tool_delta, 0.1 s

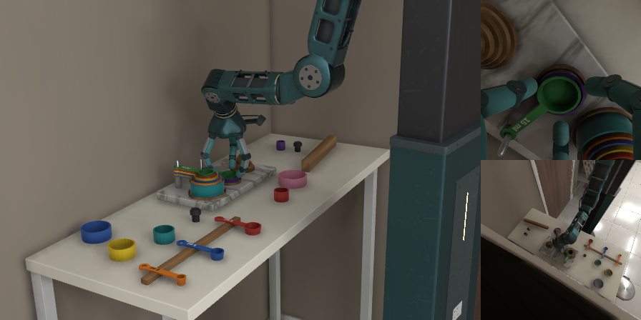R -46 537 1556, 0 100 0, -22 0 -98, 56, tips 0 -36 152, 31 18 152, -31 18 152. Base. Camera 590, -1 31 95, 100 3 0

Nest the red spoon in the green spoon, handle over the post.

R503506475500500500501t500499500i500500500m500499500
